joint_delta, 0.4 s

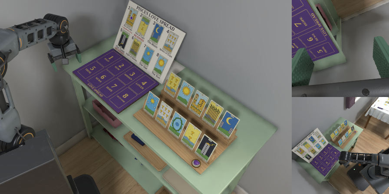R joints 50 2 110 0 69 -50, 299 -286 320, 0 0 -100, 0 100 0, 94. Torso joints 522. Base. Camera -615 -145 1121, 56 -32 -76, -49 -87 0

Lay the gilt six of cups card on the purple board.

R501501499500500499500 B528497383
